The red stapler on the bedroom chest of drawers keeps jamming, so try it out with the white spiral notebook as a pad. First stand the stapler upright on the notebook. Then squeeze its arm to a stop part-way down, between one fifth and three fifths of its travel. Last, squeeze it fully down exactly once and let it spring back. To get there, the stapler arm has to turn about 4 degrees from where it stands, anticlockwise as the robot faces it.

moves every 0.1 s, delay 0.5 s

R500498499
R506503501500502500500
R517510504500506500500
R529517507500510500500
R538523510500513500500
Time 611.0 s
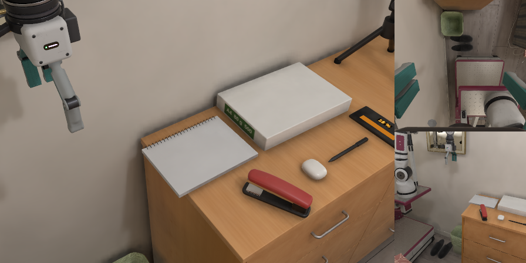C543 R451598366500600499557500418120e418520287

R543526511501515499500
R544527511501515499500
R545527512500515499500
R544527512500516499500
R545528512501516499500
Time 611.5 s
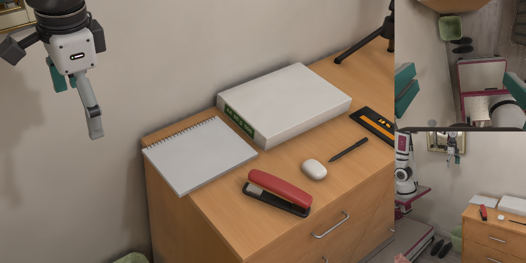C543 R463606370499600499545500411120e425522295

R545527512501516499500
R545527512501515499500
R543527512501515499494
R544527512501516499500
R545527513501516499488
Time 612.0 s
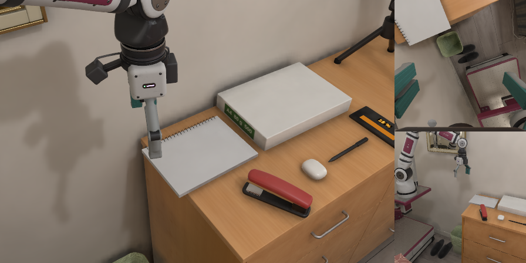C543 R487622377499600499517499401120e440530311

R545527512501515499500
R543526512501515499494
R541525511501515499500
R537522511501516499495
R529517508501514499500
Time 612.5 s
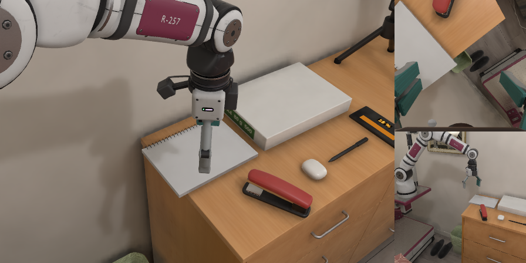C543 R512638385500600499487499401108e457545325

R521512506501511499500
R512506504501507500500
R505501502
R501498500500500499500
hold
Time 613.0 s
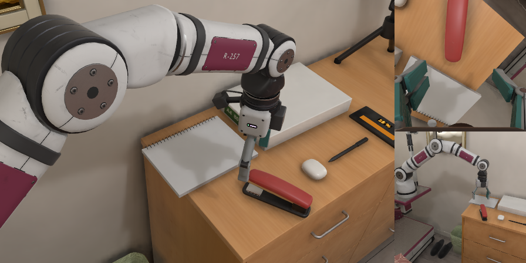C543 R533652391500600499460499408096e470565335

hold
hold
R499497499
R499496498
R499496499
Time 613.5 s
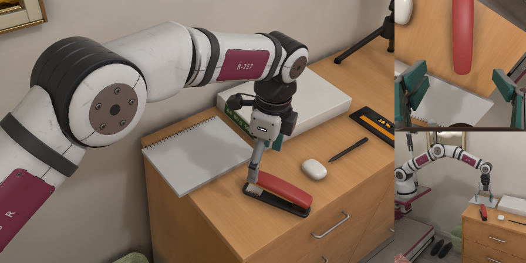C543 R536654392500600500454500411096e473569337

hold
hold
hold
R507504494
R515512488500500500488
R519518486500501500500
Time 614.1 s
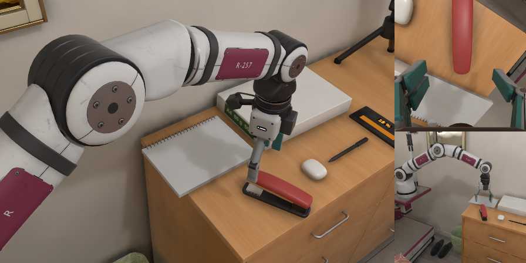C543 R536654392500600500454500411096e472568336

R517519488500501500476
R513521490
R508520493
R504515497
R502509498
R500504499
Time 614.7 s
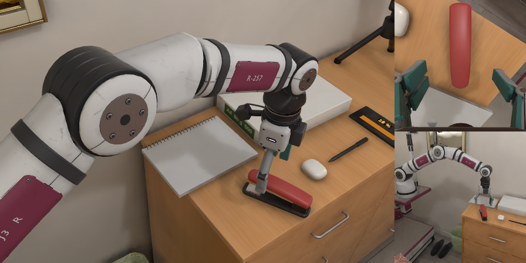C543 R543660388500600500454500411096e478574335

hold
hold
R499497499501500500460
R499498499501500500460
R500498499500500500460
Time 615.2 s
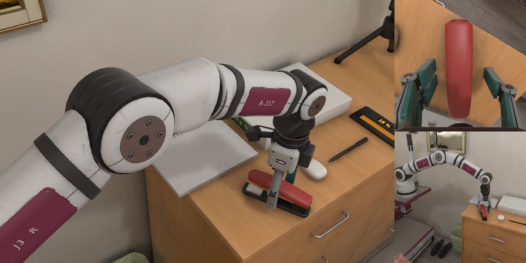C543 R546669386500600499454499411072e480578336

R500498500500500500465
R499498499
hold
R499497499
R500493499
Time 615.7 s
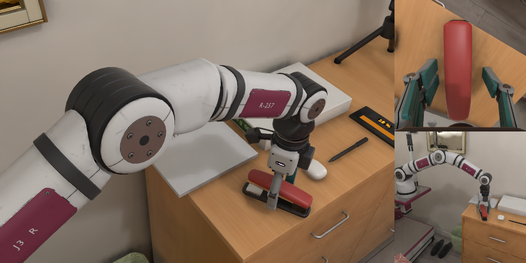C543 R546669386500600500454500411048e480578335

R500486500
R500480500
R499478499
R500484499
hold
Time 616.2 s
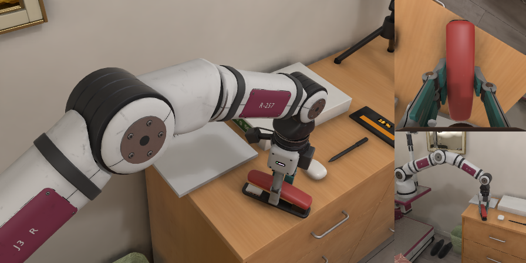C543 R546669386500600500453500411034e480578335

hold
hold
R491497506500495500500
R483497513500490500500
R476496519500486499500
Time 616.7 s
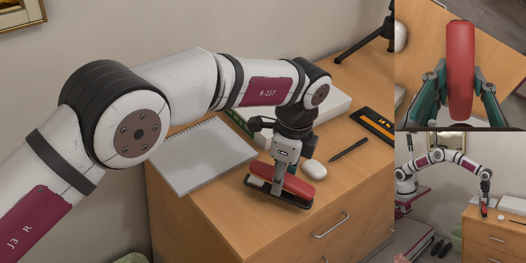C543 R546662386500600500454500411034e479575334

R472495522500483500500
R467494526500481500500
R464495528500481500500
R463495529500481500500
R464495529500481500500
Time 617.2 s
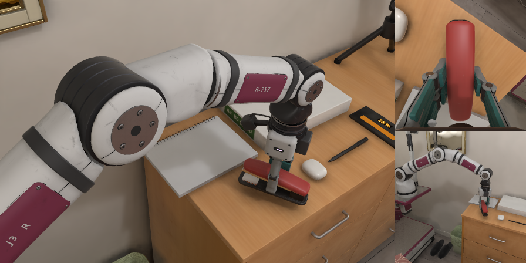C543 R542662389500600500463500407034e476573336

R464495529500481500500
R464496528500481500500
R468500524500482500500
R474506520500482500500
R482510514500485500500
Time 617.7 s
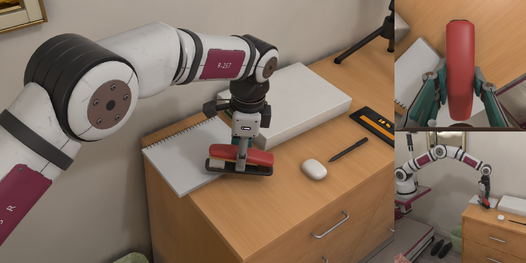C543 R523661404500600500498500400034e468570342

R491511506500489500500
R496509502501494500500
R498506500501498500500
hold
hold
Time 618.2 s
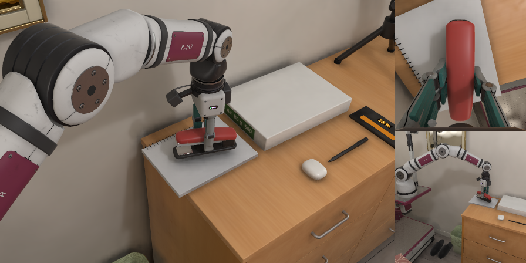C543 R506663418500600500533500406034e462572348

R500500499500500500526
hold
hold
hold
R499496499
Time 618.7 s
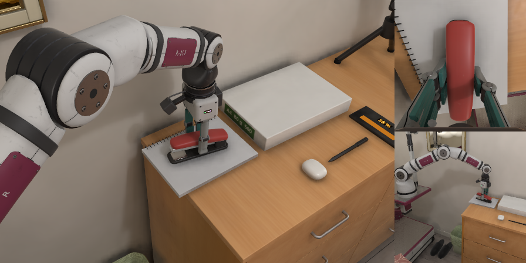C543 R504667419500600500540500408034e462573348

R499488499
R499478499
R497472498
R492472496500500500460
R484479493500500500460
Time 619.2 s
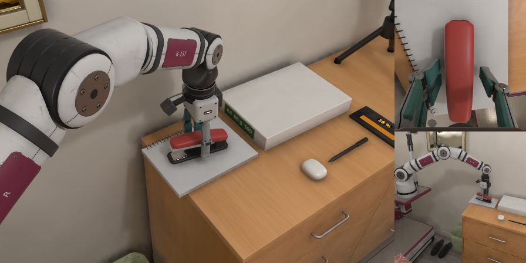C543 R504667419500600500540500408060e462573349

R478487491500500500460
R478494490500500501467
R482498491
R489500495
R496498498
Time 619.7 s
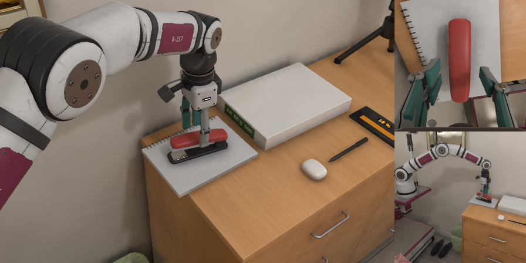C543 R502656418501600500540500408045e458565345

hold
hold
R499502499
R499507499
R499507499
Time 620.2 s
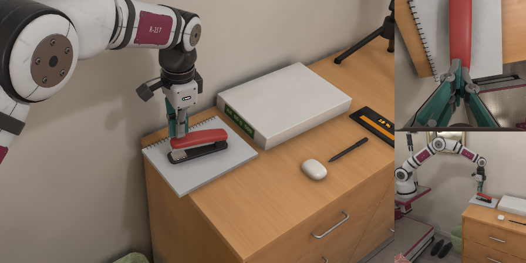C543 R493655414500600500540500408000e454559343

R499505499
R499503499
R500503499
hold
hold
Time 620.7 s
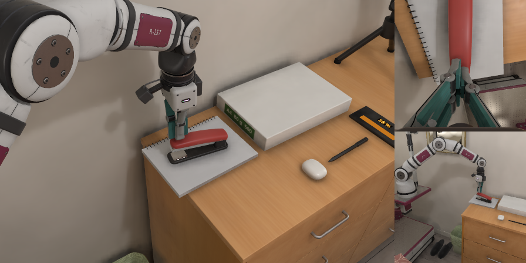C543 R493657414500600500540500408000e455560343

hold
hold
hold
hold
hold
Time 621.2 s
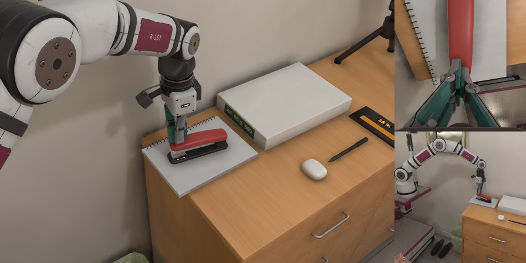C543 R493659414500600500540500408000e455561344

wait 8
R499504498
R499508498
R499509498
R499508498
hold
hold
R500501498
R500495498
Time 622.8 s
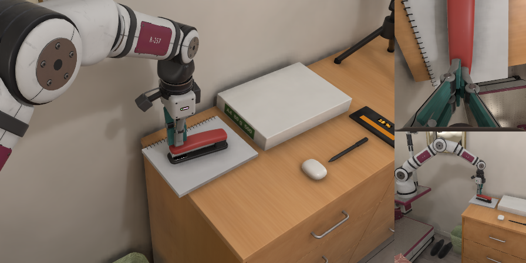C543 R492661414500600501540501408000e455561344

R500487498
R499478498499500500540
R499470499500500500540
R499464499500500500540
R500464499500500500540
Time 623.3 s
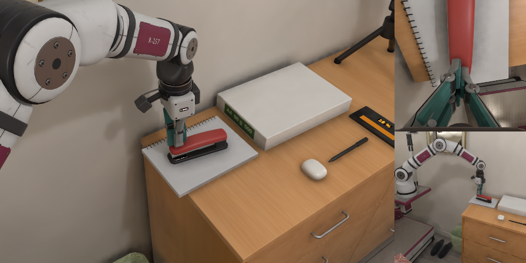C543 R492661414500600501540500408000e455561344

R500468500500500500540
R500476499500500501540
R500483499500500500540
R500491499500500500527
hold
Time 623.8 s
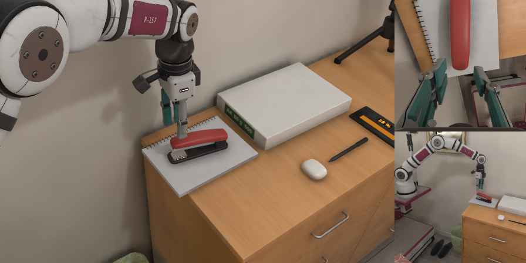C543 R492646414501600500540500408053e452555340

hold
R499498499
hold
hold
hold
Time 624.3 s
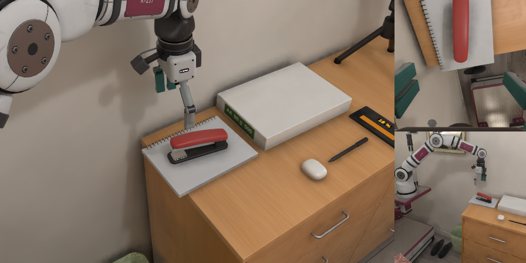C543 R492638414500600500540500408120e452553339

hold
hold
hold
hold
hold
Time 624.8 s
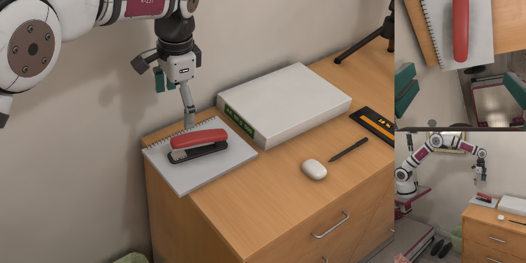C543 R492638414500600500540500408120e452553339

hold
hold
hold
hold
hold
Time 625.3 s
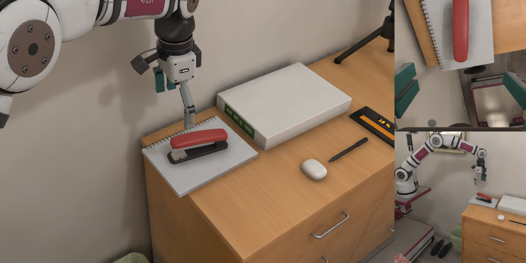C543 R492638414500600500540500408120e452553339

done
